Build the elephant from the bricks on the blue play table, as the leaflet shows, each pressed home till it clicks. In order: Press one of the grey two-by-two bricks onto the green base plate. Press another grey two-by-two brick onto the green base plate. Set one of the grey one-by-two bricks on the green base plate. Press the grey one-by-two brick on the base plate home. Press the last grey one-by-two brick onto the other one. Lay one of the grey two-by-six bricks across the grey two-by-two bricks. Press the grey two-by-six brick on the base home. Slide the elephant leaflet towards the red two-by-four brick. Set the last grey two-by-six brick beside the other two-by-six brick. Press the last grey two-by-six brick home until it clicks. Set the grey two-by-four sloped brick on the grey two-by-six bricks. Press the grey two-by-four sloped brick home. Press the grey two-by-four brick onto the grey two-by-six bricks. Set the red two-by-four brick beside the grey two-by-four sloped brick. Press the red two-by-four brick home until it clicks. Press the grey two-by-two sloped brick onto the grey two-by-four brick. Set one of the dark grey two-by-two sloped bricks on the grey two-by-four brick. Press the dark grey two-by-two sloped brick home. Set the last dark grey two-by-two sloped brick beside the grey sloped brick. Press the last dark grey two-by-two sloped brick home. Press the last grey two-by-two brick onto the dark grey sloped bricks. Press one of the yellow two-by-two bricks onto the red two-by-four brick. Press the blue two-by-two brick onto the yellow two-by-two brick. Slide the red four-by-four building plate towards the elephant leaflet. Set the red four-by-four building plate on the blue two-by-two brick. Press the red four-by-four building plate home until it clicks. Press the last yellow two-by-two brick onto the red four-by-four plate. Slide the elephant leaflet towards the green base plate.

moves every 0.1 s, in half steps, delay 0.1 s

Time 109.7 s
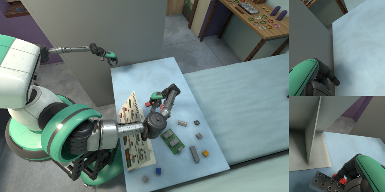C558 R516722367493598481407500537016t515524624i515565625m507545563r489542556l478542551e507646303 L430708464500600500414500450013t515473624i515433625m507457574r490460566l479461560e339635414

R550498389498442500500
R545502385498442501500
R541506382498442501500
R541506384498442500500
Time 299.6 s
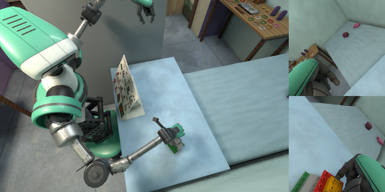C558 R541712314500600501583500556015t514526624i515567625m507545563r490543556l478542551e448661259 L502600432512599502401512496013t515473624i515433625m507457574r490460566l479461560e418608468

hold
R500510500
R500516500499500503500
R500518500
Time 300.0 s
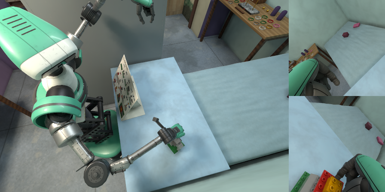C558 R541713314500600501583500556015t514526624i515567625m507545563r490543556l478542551e448661259 L502600432512599502401512496013t515473624i515433625m507457574r490460566l479461560e418608468

R500520500
R500518500
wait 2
R500510500t501511497i501489497
R498504501500500500500t500499500i500499500
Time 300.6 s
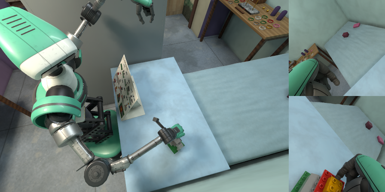C558 R541713314499600501583500556015t514526624i515566625m507545563r490543556l478542551e449661259 L502600432512599502401512496013t515473624i515433625m507457574r490460566l479461560e418608468

R500502500i500501500
Rt500499500i500502500
R500500500t500499500i500502500
R498494501t500498500i500503500
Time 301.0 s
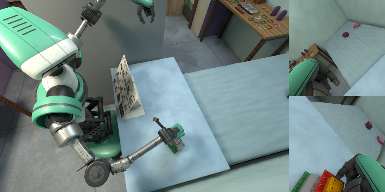C558 R541714314499600500583500556018t514523624i515568625m507545563r490543556l478542551e449661259 L502600432512599502401512496013t515473624i515433625m507457574r490460566l479461560e418608468

R500474500t500495500i500506500m500499504r500498503l500499503
R500454500t501496500i500505500m500498507r500499503
R500446500m500499509r500498507l501498506
R498454501
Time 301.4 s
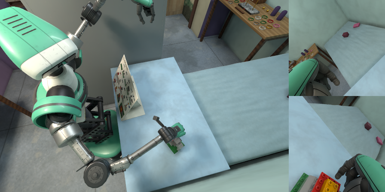C558 R541708314499600501583500556024t514519624i515574625m507543568r490542559l478540553e449660259 L502600432512599502401512496013t515473624i515433625m507457574r490460566l479461560e418608468

R500472500m500501504r500500504l500500503
Rr500500502l500500502
Rm500500502r500500502l500500502
hold
R499498498i500500501
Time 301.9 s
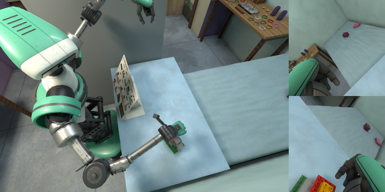C558 R541703315499600501583500556025t515519624i515575625m507543574r490541565l478539558e449658259 L502600432512599502401512496013t515473624i515433625m507457574r490460566l479461560e418608468

Rt500497501i501505501m499500504
Rt500487502i503513502m499502521
Rt500477501i503523500m498523542
Rt501474498i507522499m500555545r500499501
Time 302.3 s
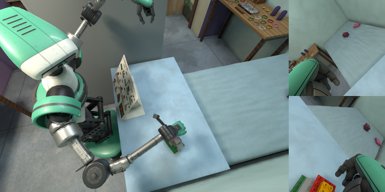C558 R541703314499600501583500556037t515511626i516584627m506543587r490541565l478539559e449658258 L502600432512599502401512496013t515473624i515433625m507457574r490460566l479461560e418608468

Rt501481497m501554529
Ri505509498m502537510
Rm501519500
hold
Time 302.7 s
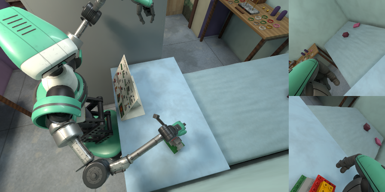C558 R541703314499600501583500556095t515489623i523602625m506597626r490540566l478539559e449658258 L502600432512599502401512496013t515473624i515433625m507457574r490460566l479461560e418608468

hold
R488488516498502501500t500509501i500492501m500494500
R474474536499504503500t500515501i500486501m500488500
R459456561499506503500t499516501i500486501m500488500
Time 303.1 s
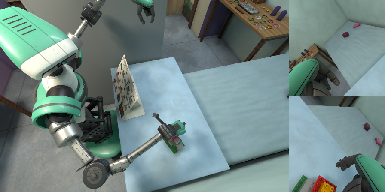C558 R540702315499600500583501555096t516490623i523603625m506605625r490540566l478539559e449658258 L502600432512599502401512496013t515473624i515433625m507457574r490460566l479461560e418608468

R446444575498508504500t499513500i500488500m500488500e513484506
R437436587496508505500t500513500i500489500m500488500
R435434591496508505500t500512500i500489500m500488500
R434432594497508506500t500506500i500491500m500488500
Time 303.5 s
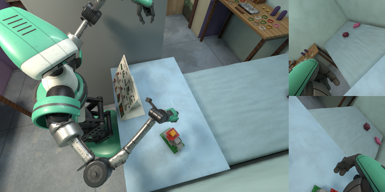C558 R528690332496600498586504550060t515511624i523584626m506587625r490540566l478539559e451656259 L502600432512599502401512496013t515473624i515433625m507457574r490460566l479461560e418608468

R434432594497510506500t500504500i500495500m500495500
R434434594497510506500t500502500i500497500m500495500
R432438595497508506500t500507499i500496499m500497499r500500499e549484564
R429446597497508506500t500501500i500499500m500498500r499500500e549480573
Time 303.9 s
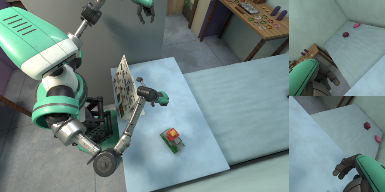C558 R517678349493600497589508545047t515516624i523577626m506579625r490540566l478539559e459655268 L502600432512599502401512496013t515473624i515433625m507457574r490460566l479461560e418608468

R426458600497508506500t500506499i500496499m500497499r500500499e547482581
R424472604497510506500t500498500i500501500m500500501r500500501
R423484607497510506500
R423494607497508506500t500497501
